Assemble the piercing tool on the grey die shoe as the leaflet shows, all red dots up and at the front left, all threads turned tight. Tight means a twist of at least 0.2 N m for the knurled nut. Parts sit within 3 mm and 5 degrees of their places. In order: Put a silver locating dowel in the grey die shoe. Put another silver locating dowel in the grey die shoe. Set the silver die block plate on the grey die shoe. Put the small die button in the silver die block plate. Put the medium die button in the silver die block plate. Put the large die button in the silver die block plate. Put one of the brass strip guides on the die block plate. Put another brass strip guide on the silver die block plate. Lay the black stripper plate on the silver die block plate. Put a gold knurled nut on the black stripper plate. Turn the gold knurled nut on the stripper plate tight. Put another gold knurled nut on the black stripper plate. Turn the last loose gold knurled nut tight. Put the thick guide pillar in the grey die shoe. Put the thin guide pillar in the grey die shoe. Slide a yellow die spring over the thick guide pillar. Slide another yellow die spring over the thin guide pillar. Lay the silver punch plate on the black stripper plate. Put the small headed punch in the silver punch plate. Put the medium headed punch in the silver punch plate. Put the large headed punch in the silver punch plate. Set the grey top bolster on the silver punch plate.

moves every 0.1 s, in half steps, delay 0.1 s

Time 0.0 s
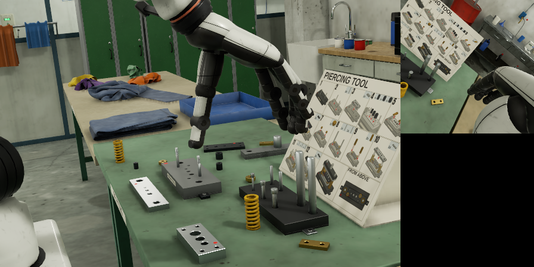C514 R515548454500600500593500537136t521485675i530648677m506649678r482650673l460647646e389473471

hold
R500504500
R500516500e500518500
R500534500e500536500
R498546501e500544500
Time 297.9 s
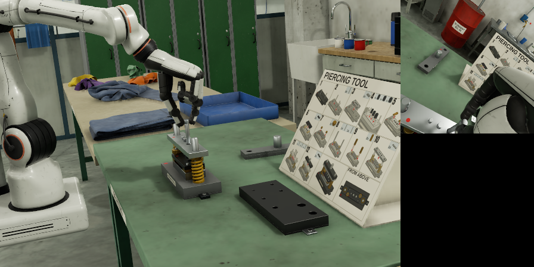C514 R486569579503600500598497520001t522551677i523582678m509564589r486561579l469559572e360494611

R498508501
R500510500
R500510500
hold
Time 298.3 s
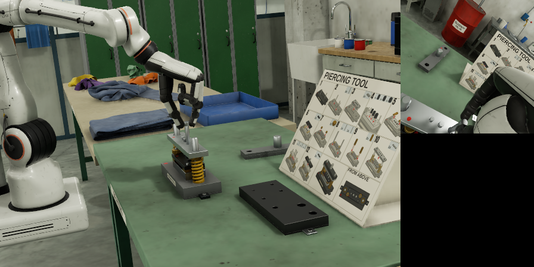C514 R486570579503600500598497520001t522551677i523582678m509564589r486561579l469559572e360494611

R497502499
hold
hold
R500510500
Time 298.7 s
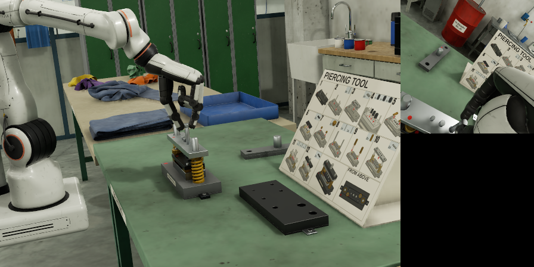C514 R486571579503600500598497520001t522551677i523582678m509564589r486561579l469559572e360494611

R500522500
R502530499
R503532501502502499500
R500528500
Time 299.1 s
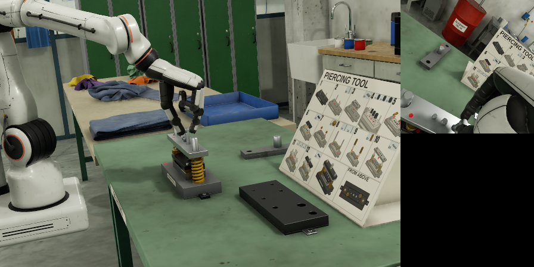C514 R486576579503600500598497520001t522551677i523582678m509564589r486561579l469559572e361494610

R498518501
R500508500
R500502500
hold
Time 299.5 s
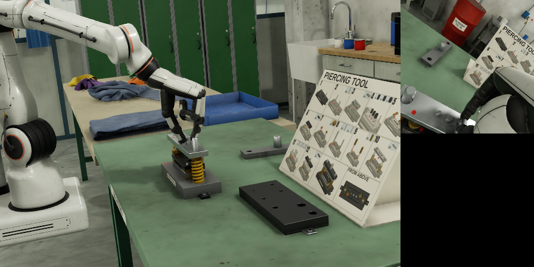C514 R487580579503600501598497519001t522551677i523582678m509564589r486561579l469559572e362494610

hold
Rt501508498i501493498
R500496500t500503499i500498499
Rt500499500i500501500
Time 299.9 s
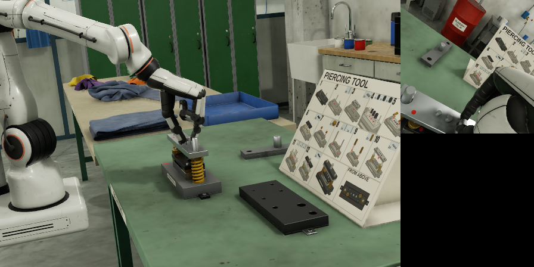C514 R487580579503600501598496519001t522551677i523582678m509564589r486561579l469559572e361494610

R500496500t500499500i500501500
R500496500t500498500i500502500
R500494500t500498500
R498486501t500494500i499505500m500499502r500499502l500499502
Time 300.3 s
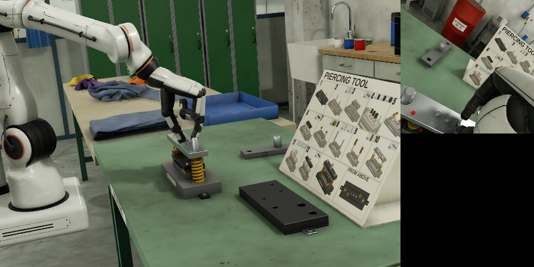C514 R487579579504600501598496519004t522548677i523584678m509564589r486561579l469559572e361494610

R498478501t500490500i499510500m500500503r500500505
R499476498t500488500i499513500m500498510r500499506l501497507
R500478500i499509500m500499506r500495507l501499504
R500486500m499499510r500496506l501498507
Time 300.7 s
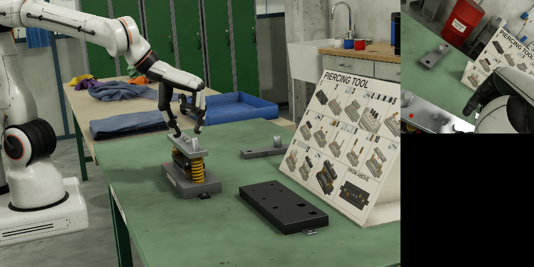C514 R487575579504600501598496519021t522537677i522596678m510562596r486560585l469557577e360494610

Rm499500508r500498506l501499506
Rr500501505
Rr500500503
hold
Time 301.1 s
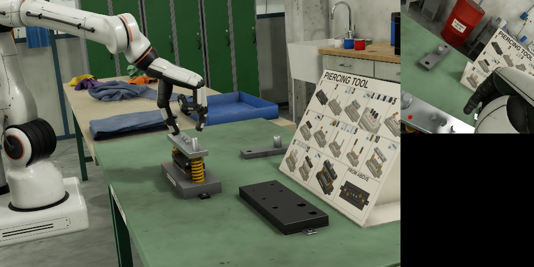C514 R487574579504600501598496519024t522535677i522598678m509562604r486557593l470555584e360494610

Rt500495501i500507502m500500507r500500501
Rt499480503i501522503m499502528
Rt500467501i504537501m497531559
Rt500458497i509539497m499576563
Rt500469495i509526495m501573539l500500501
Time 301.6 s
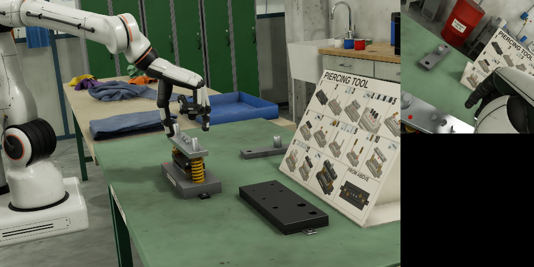C514 R487574579504600501598496519057t521515680i523622682m507566638r486557594l470555584e360494610

Ri508512497m503547511
Rm502522500
Rm501512500
hold
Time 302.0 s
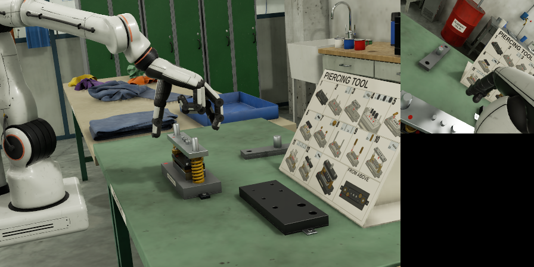C514 R487574579504600501598496519136t521485675i533647678m509642678r486557594l469555585e360494610

R500498500t500509502i500497501m500496500
R501492502t500514502i500491501m500489500
R502484503500502500500t500516501i500488501m500488500
R512482512500506500500t500512500i500490500m500488500
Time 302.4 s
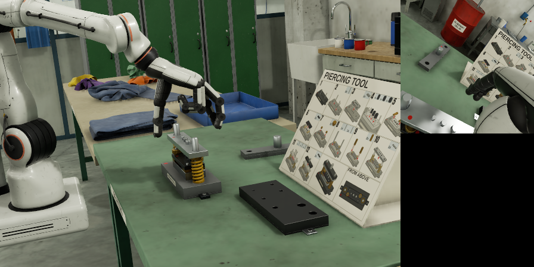C514 R487573579503600501598496519130t521492677i534644679m509643678r486557594l469555585e360494610

R524484521500512500500t500510500i500491499m500488500
R536490532500518500500t500512500i500490500m500488500
R542496540500524500500t500513500i500490500m500488500
R549500543500526500500t500511500i500488500m500488500
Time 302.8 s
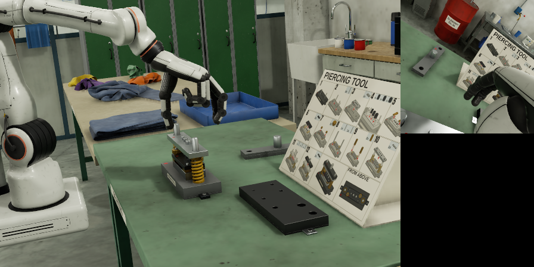C514 R492570584503600500599497510099t521508677i534629678m509627678r486557594l469555585e360494609

R552500548499528498500t500509500i500490500m500488500
R553500550499528498500t500509500i500489500m500488500
R553498550498528497500t500509500i500488500m500488500
R555502549500528496500t500508500i500488500m500495500
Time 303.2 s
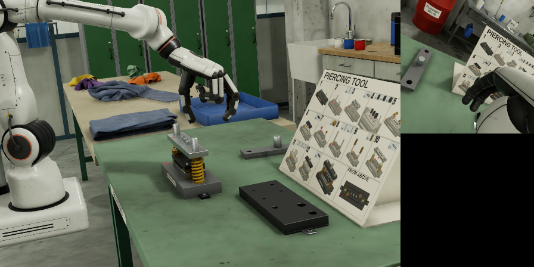C514 R503571594502600500599498489071t521521677i534615678m509611678r486557594l469555585e366493605

R553504550501528497500t500502500i500494500m500496500
R553508550499528498500t500502500i500496500
R553510550499528498500m500497499r500500499l501500499
R552514548501528497500t501506499i500496499m500496499r500500497l501500497
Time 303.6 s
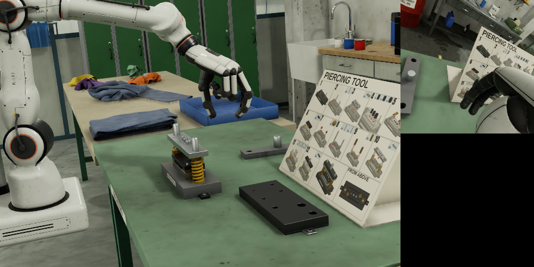C514 R515572604502600498594497467055t521528677i534604678m509604678r486557594l469555585e378493605

R551516546501528497500t500501500i500499500m500499500r499500500l501500500
R551518546499526498500i500501500m500501501r500500501l500500501
R551520546500526500500
R551522546500526500500m500501500
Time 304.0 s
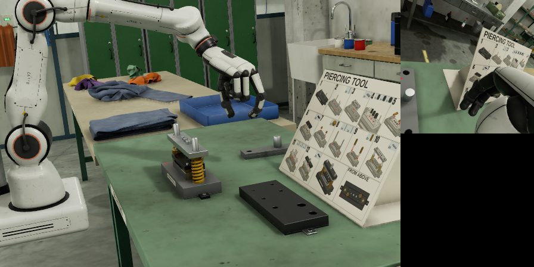C514 R527575615503600498585496447051t521530677i534602678m509602678r486557593l470555584e394495609

R548524546499526498500
R547524544499526498500
R549524543499526498500
R549526543501526497500
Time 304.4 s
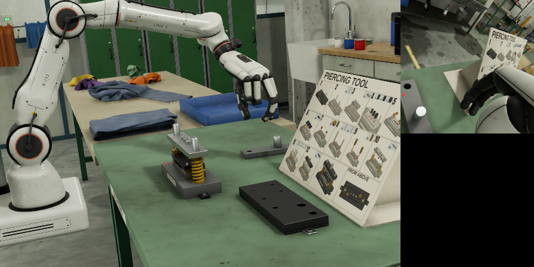C514 R538581625502600497572496430052t521530677i534603678m509603678r486557594l470555585e411502616

R546526542501524497500
R541526538499522498500
R535528531500518500500
R521532520500510500500
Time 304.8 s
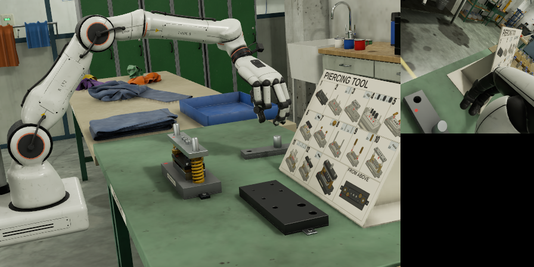C514 R549587635503600496557495418052t521530677i534603678m509603678r486557594l470555585e427514625

R510530508501506497500
R503522501501502497500
R500514500
R499506498
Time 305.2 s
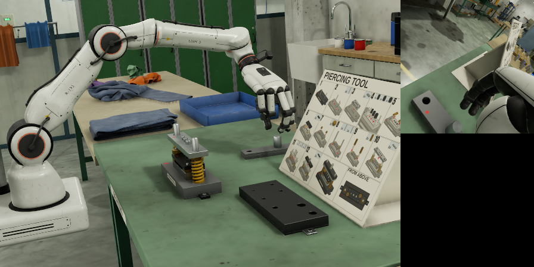C514 R552593638503600496552495414052t521530677i534603678m509603678r486557594l470555585e432520628

hold
hold
hold
hold
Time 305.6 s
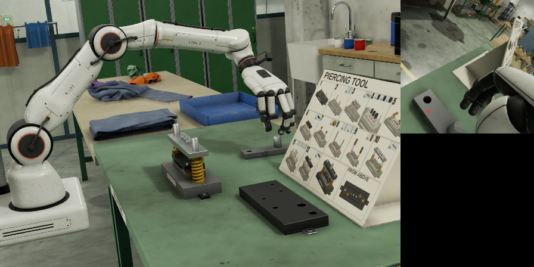C514 R552594638503600496552495415052t521530677i534603678m509603678r486557594l470555585e432520628

hold
hold
R496498498
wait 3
R499510498t500504500i500497500m500497500
R499522498t500506500i500495500m500495500
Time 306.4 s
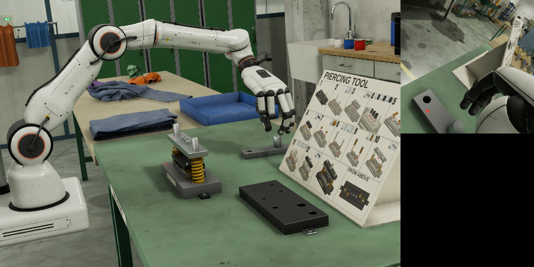C514 R552594637503600496552495415052t521530677i534603678m509603678r486557594l470555585e432519628

R499532498i500495500m500495500
R501532497t500505500i500495500m500495500
R499528498t500504500i500495500m500495500
R499522498t500504500i500495500m500495500
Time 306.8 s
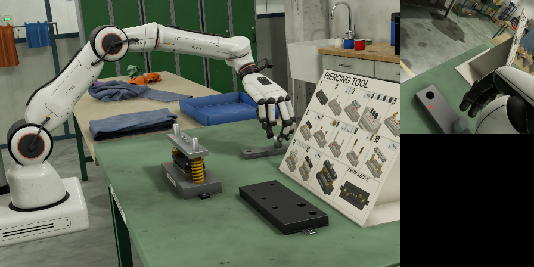C514 R552601637503600496552495415040t521536677i534598678m509597678r486557594l470555585e433520628

R497510499t500505500i500495500m500495500
R499502498t500505500i500495500m500495500
Rt500505500i500495500m500495500
Rt500505500i500494500m500495500
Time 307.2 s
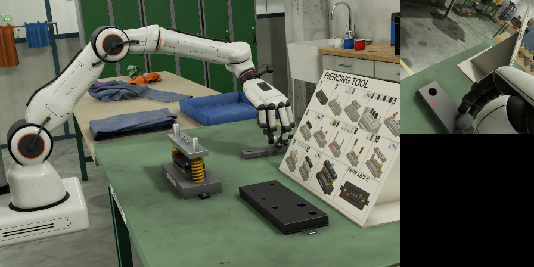C514 R552604637503600496552495415028t521542677i534591678m509591678r486557594l470555585e434521628

Rt500505500i500494500m500495500
Rt500505500i500494500m500495500
Rt500500499i500494500m500495500
Rt500509497i499496498m500497498r500500499l500500499
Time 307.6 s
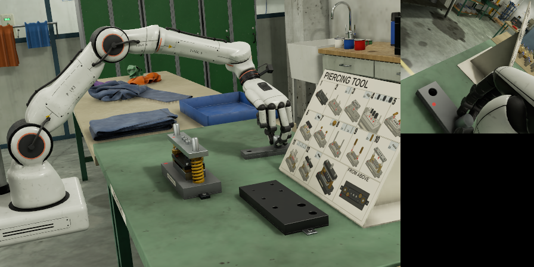C514 R552604637503600496552495415018t521546677i534585679m509585678r486557594l470555585e434521628

Rt502522493i498491496m499491495r500500496l500501497
Rt503535488i497486494m499487493l501501496
Rt504535487i497484494m499485493r500500496l501501496
Rr500500496l501501496
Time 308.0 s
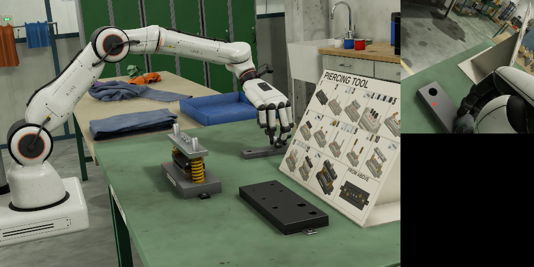C514 R552604637503600496552495415015t521548676i534583678m508584677r486557591l470556582e434521628

Ri497483494r500500496
Rr500501496l501501497
R498496497r500501496l500501497
R499494498
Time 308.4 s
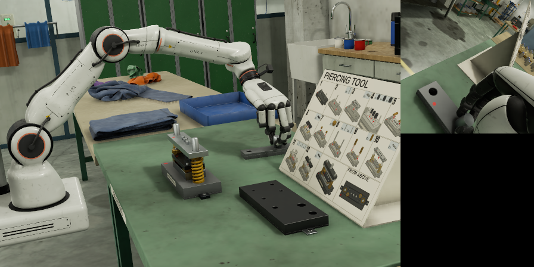C514 R552604638503600496552495415014t522548676i535583678m508584677r486557586l470557577e434521628

R499490498r499501496l500501497
R499484498500500500500
R498470497r499501497l500501497
R493452492500496500500
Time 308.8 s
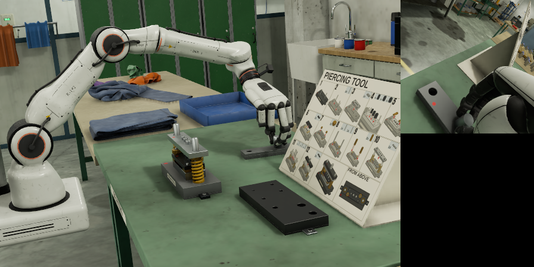C514 R552604637503600496552495415014t522548676i535583678m508584677r486558581l469559574e434521628

R478432483502486499500m500485493r500502499
R463416473502476499500
R452416463500468500500
R448424459500464500500
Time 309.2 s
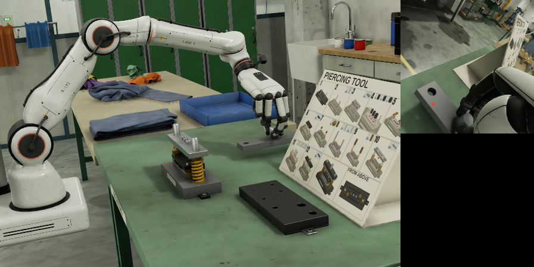C514 R548593634503600497560496420014t522549676i535583678m509584678r486560580l469559572e426513624

R445434458501464502500
R445432458501462502500
R447432457502464499500
R447434457502464499500
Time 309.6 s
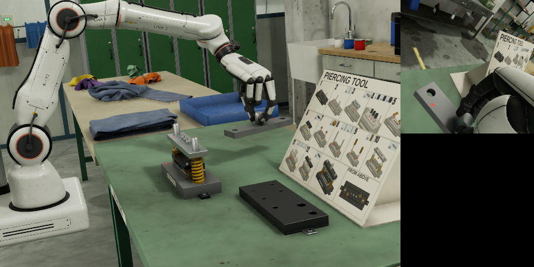C514 R536580625503600497580496441013t522549676i535583678m509584678r486560580l469559572e406500614

R445438458500464500500
R445442458500464500500
R447450457503464501500
R447454457503464501500
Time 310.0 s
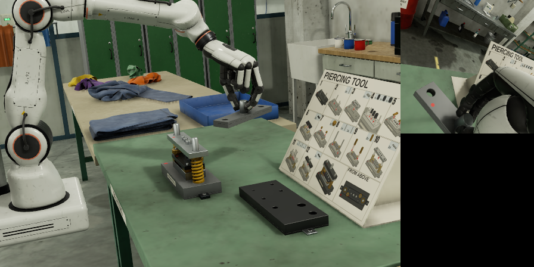C514 R525569616503600498594496466013t522549676i535583678m509584678r486560580l469559572e388494607

R447460457500464500500
R445464458500464500500
R445470458501464502500
R445474458503464501500
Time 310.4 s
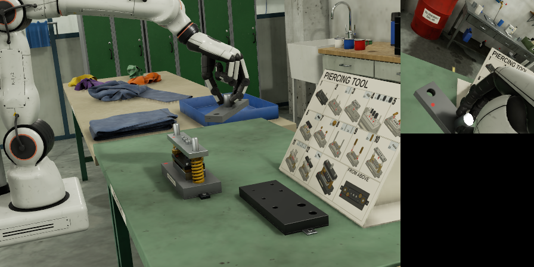C514 R513562607504600500600496494013t522549676i535583678m509584678r486560580l469559572e373493604

R447480457503464501500
R445484458501464502500
R446488460501464502500
R446490460501464502500
